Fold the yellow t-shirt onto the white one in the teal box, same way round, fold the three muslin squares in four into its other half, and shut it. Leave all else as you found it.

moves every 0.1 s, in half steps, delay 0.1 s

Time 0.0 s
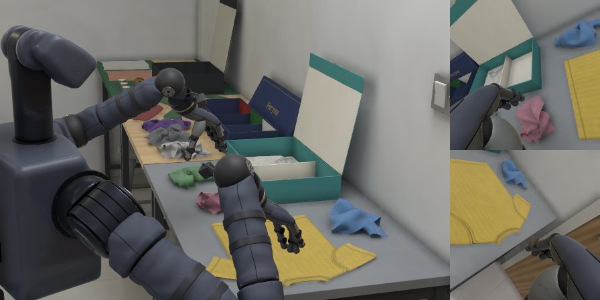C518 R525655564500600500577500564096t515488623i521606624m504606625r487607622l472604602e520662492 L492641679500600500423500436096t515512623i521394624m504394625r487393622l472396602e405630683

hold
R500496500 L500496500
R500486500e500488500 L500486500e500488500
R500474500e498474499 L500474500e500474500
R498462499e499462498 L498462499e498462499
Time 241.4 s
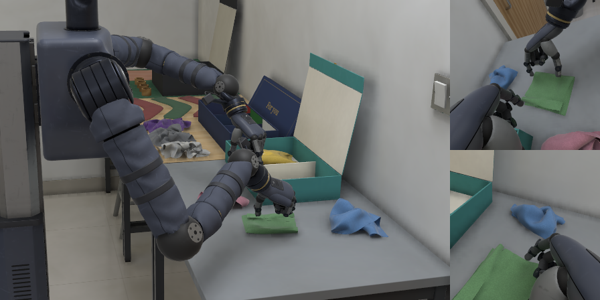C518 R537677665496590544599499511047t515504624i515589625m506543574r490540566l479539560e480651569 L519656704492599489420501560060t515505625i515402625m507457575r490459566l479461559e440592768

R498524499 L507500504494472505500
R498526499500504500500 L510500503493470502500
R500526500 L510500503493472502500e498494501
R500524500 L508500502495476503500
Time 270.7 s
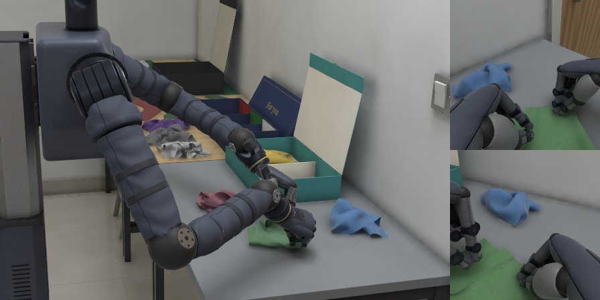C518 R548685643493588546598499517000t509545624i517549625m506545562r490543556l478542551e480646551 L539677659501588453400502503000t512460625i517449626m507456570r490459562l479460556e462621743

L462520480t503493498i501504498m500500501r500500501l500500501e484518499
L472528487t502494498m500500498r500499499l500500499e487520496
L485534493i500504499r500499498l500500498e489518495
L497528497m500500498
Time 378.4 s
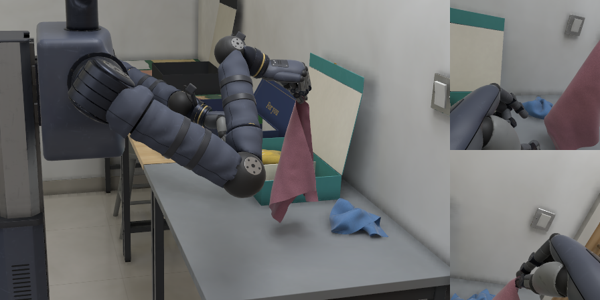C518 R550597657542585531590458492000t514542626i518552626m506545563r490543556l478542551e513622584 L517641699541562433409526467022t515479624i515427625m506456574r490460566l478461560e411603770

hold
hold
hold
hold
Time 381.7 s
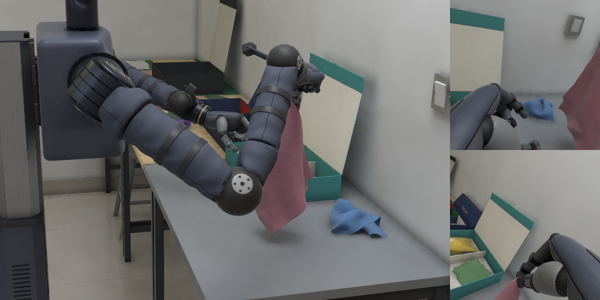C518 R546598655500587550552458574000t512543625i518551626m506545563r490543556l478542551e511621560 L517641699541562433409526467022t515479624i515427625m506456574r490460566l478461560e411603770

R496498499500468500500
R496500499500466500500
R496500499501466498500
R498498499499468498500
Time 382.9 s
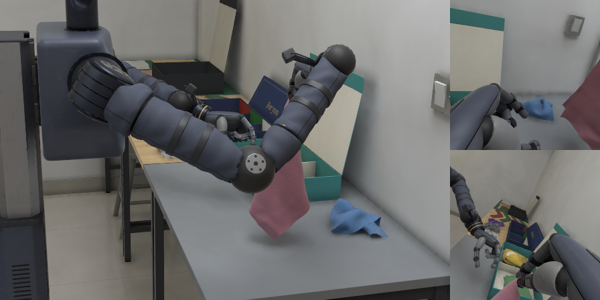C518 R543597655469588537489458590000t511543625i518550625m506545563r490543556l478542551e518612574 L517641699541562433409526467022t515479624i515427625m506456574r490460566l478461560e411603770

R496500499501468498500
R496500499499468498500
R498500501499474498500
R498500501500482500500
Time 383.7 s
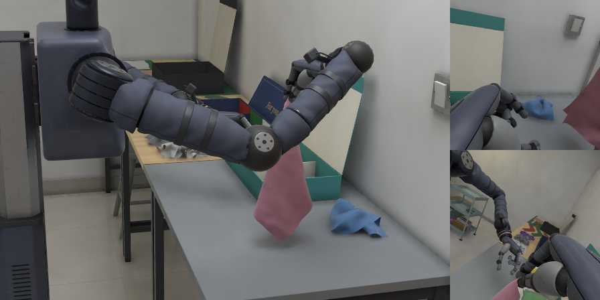C518 R542597654461588527462458582000t511544625i519550625m506545563r490543556l478542551e521606582 L517641699541562433409526467022t515479624i515427625m506456574r490460566l478461560e411603770

hold
hold
hold
hold
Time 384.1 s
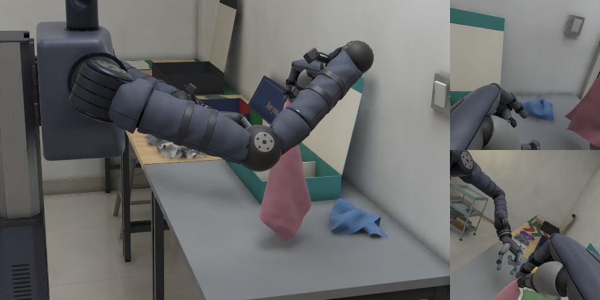C518 R542597654461588527462458582000t511544625i519550625m506545563r490543556l478542551e521606582 L517641699541562433409526467022t515479624i515427625m506456574r490460566l478461560e411603770

hold
hold
hold
hold
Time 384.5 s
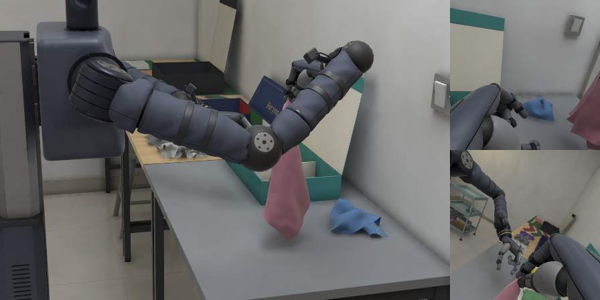C518 R542597654461588527462458582000t511544625i519550625m506545563r490543556l478542551e521606582 L517641699541562433409526467022t515479624i515427625m506456574r490460566l478461560e411603770

hold
hold
R500500500
hold
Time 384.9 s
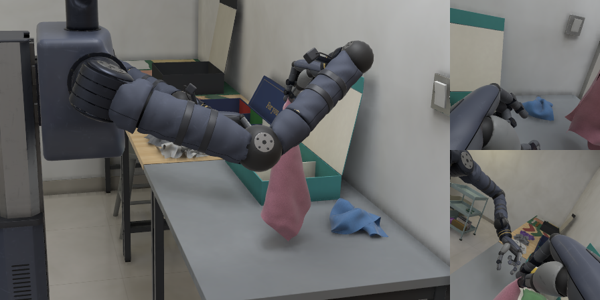C518 R542597654461588527462458582000t511544625i519550625m506545563r490543556l478542551e521606582 L517641699541562433409526467022t515479624i515427625m506456574r490460566l478461560e411603770

hold
hold
hold
hold
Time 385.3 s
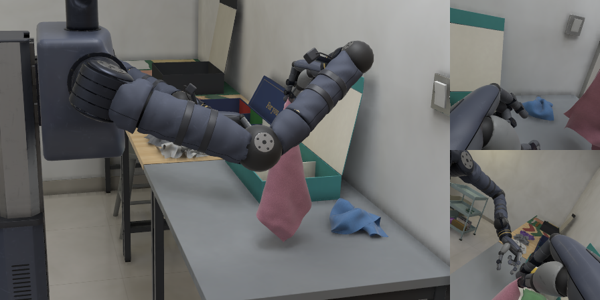C518 R542597654461588527462458582000t511544625i519550625m506545563r490543556l478542551e521606582 L517641699541562433409526467022t515479624i515427625m506456574r490460566l478461560e411603770

hold
hold
hold
hold
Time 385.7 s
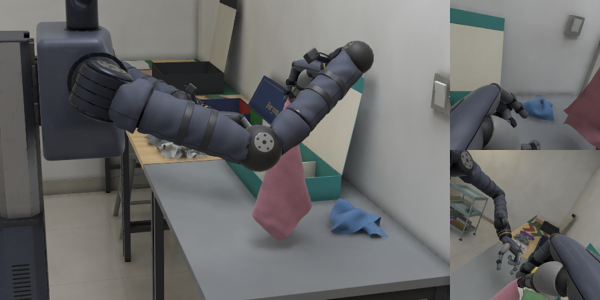C518 R542597654461588527462458582000t511544625i519550625m506545563r490543556l478542551e521606582 L517641699541562433409526467022t515479624i515427625m506456574r490460566l478461560e411603770

hold
hold
hold
hold
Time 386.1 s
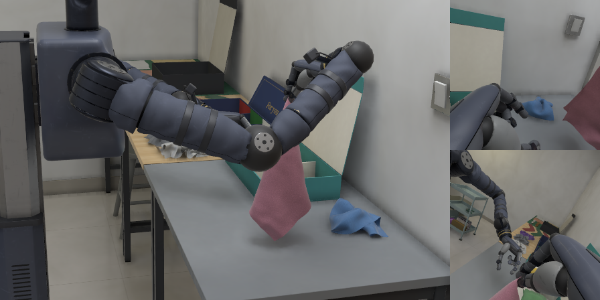C518 R542597654461588527462458582000t511544625i519550625m506545563r490543556l478542551e521606582 L517641699541562433409526467022t515479624i515427625m506456574r490460566l478461560e411603770

hold
hold
hold
hold
hold
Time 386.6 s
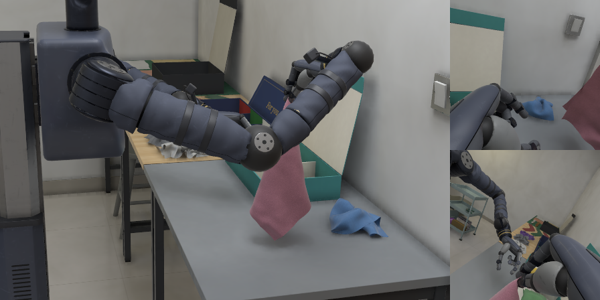C518 R542597654461588527462458582000t511544625i519550625m506545563r490543556l478542551e521606582 L517641699541562433409526467022t515479624i515427625m506456574r490460566l478461560e411603770

hold
hold
hold
hold
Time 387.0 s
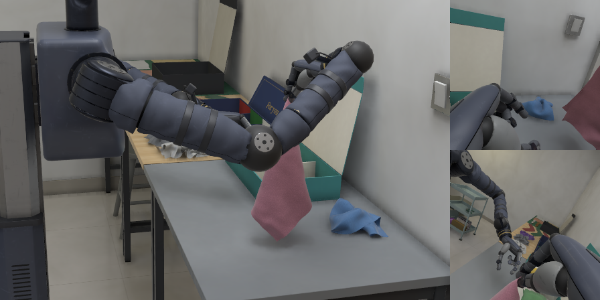C518 R542597654461588527462458582000t511544625i519550625m506545563r490543556l478542551e521606582 L517641699541562433409526467022t515479624i515427625m506456574r490460566l478461560e411603770

hold
hold
hold
hold
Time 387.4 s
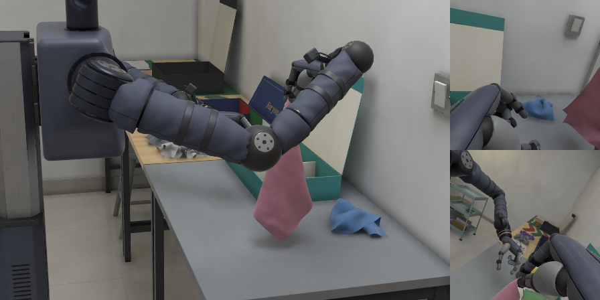C518 R542597654461588527462458582000t511544625i519550625m506545563r490543556l478542551e521606582 L517641699541562433409526467022t515479624i515427625m506456574r490460566l478461560e411603770

hold
hold
hold
hold
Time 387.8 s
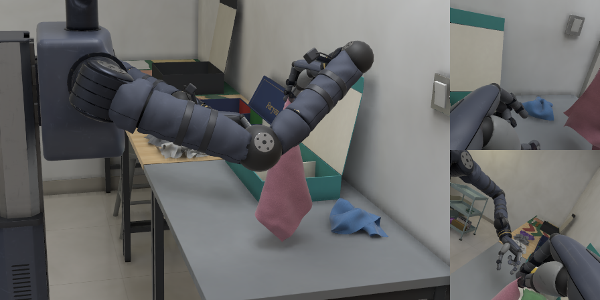C518 R542597654461588527462458582000t511544625i519550625m506545563r490543556l478542551e521606582 L517641699541562433409526467022t515479624i515427625m506456574r490460566l478461560e411603770

hold
hold
hold
hold
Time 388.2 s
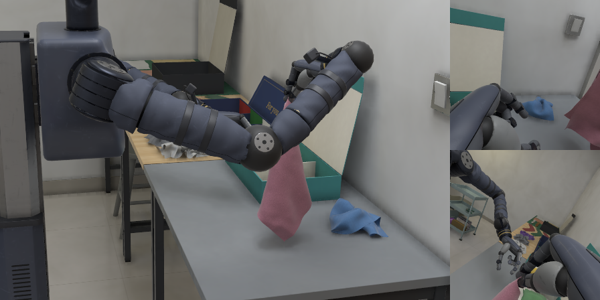C518 R542597654461588527462458582000t511544625i519550625m506545563r490543556l478542551e521606582 L517641699541562433409526467022t515479624i515427625m506456574r490460566l478461560e411603770

hold
hold
hold
hold
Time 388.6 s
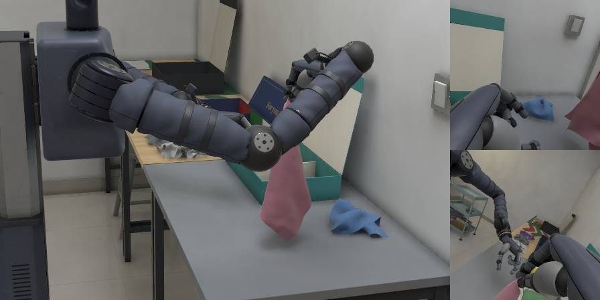C518 R542597654461588527462458582000t511544625i519550625m506545563r490543556l478542551e521606582 L517641699541562433409526467022t515479624i515427625m506456574r490460566l478461560e411603770

L504504495494498500500t500496500i500504500
L508510488487496502500
L515518479480494502500
L518522474476492503500t500497500i500504499
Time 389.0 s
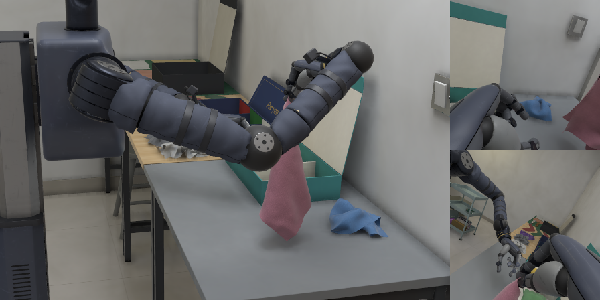C518 R542597654461588527462458582000t511544625i519550625m506545563r490543556l478542551e521606582 L519643696543557429410522463017t516475624i515431625m507456574r490460566l478461560e413608768

L519522472474490505500t500499500i500501500
L519520470472490504500t500498500i500504500e511556472
L518522468472490504500t500502500i500499500
L518522468474490505500t500501500
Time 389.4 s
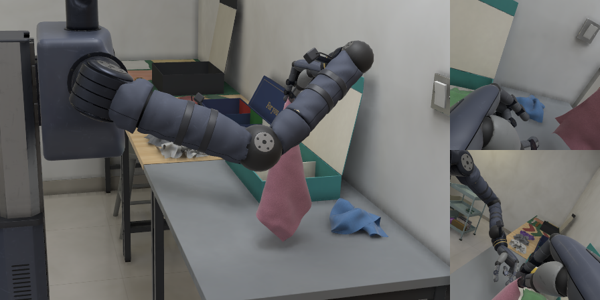C518 R542597654461588527462458582000t511544625i519550625m506545563r490543556l478542551e521606582 L523647690546543422412510454014t516474624i515434625m507456574r490460566l478461560e415621762

L521522467474490505500
L521518467476492503500
L521516465485494502500
L522514463
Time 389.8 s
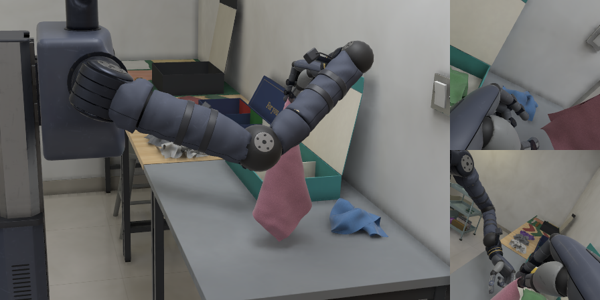C518 R542597654461588527462458582000t511544625i519550625m506545563r490543556l478542551e521606582 L528651683550531419415500448016t515475624i515432625m507456574r490460566l478461560e417633753

L522514463
L524514463
L524512463e533522474
L521514465e530520476
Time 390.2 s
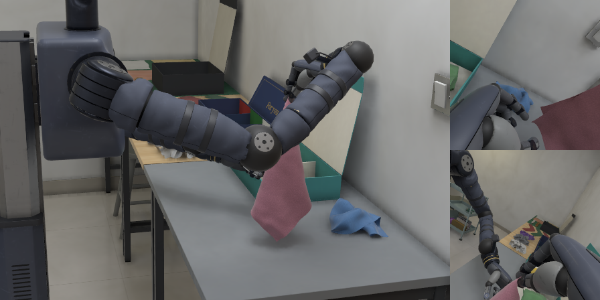C518 R542597654461588527462458582000t511544625i519550625m506545563r490543556l478542551e521606582 L533654674550531419415500447016t515475624i515432625m507456574r490460566l478461560e423639747

L518510470
L513508479
L505504489
hold
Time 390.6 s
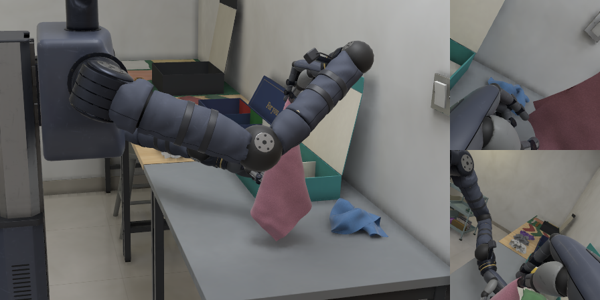C518 R542597654461588527462458582000t511544625i519550625m506545563r490543556l478542551e521606582 L535656670550531419415500447016t515475624i515432625m507456574r490460566l478461560e426641743

hold
hold
hold
hold
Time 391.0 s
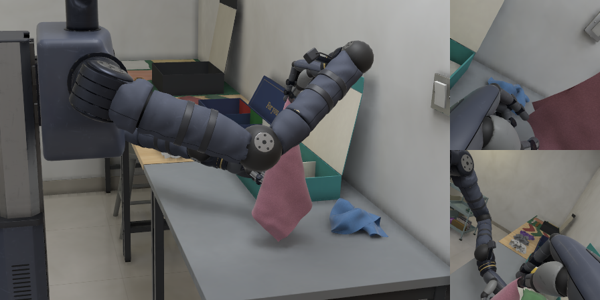C518 R542597654461588527462458582000t511544625i519550625m506545563r490543556l478542551e521606582 L535656670550531419415500447016t515475624i515432625m507456574r490460566l478461560e426641743

hold
hold
hold
hold
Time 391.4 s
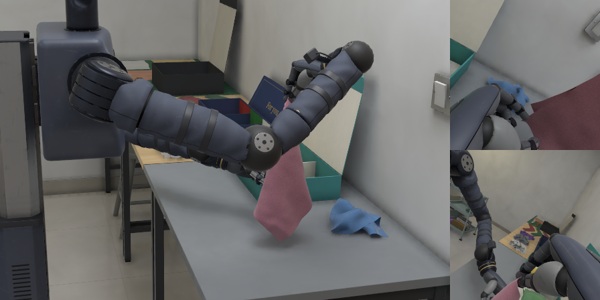C518 R542597654461588527462458582000t511544625i519550625m506545563r490543556l478542551e521606582 L535656670550531419415500447016t515475624i515432625m507456574r490460566l478461560e426641743

hold
hold
hold
hold
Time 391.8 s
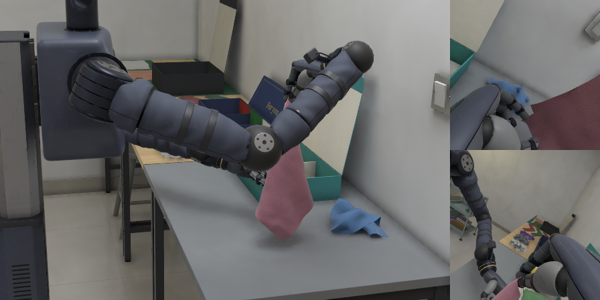C518 R542597654461588527462458582000t511544625i519550625m506545563r490543556l478542551e521606582 L535656670550531419415500447016t515475624i515432625m507456574r490460566l478461560e426641743

hold
hold
hold
hold
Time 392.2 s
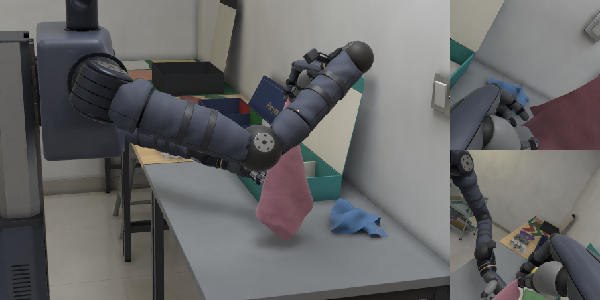C518 R542597654461588527462458582000t511544625i519550625m506545563r490543556l478542551e521606582 L535656670550531419415500447016t515475624i515432625m507456574r490460566l478461560e426641743

hold
hold
hold
hold
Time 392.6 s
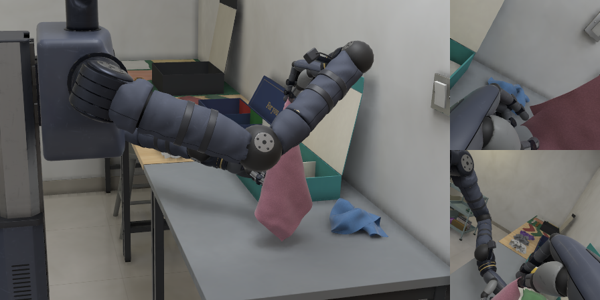C518 R542597654461588527462458582000t511544625i519550625m506545563r490543556l478542551e521606582 L535656670550531419415500447016t515475624i515432625m507456574r490460566l478461560e426641743

hold
hold
hold
hold
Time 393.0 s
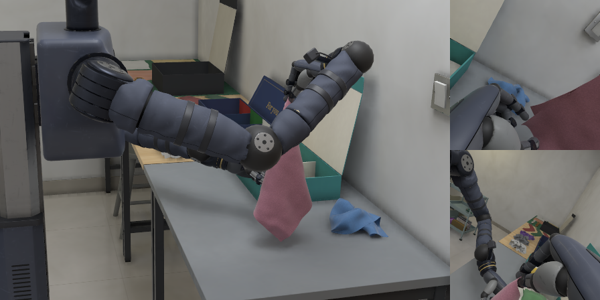C518 R542597654461588527462458582000t511544625i519550625m506545563r490543556l478542551e521606582 L535656670550531419415500447016t515475624i515432625m507456574r490460566l478461560e426641743

hold
hold
hold
hold
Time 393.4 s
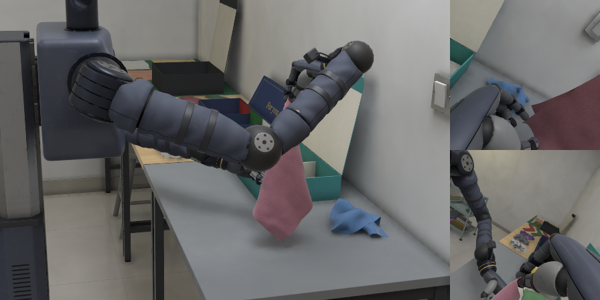C518 R542597654461588527462458582000t511544625i519550625m506545563r490543556l478542551e521606582 L535656670550531419415500447016t515475624i515432625m507456574r490460566l478461560e426641743

hold
hold
hold
hold
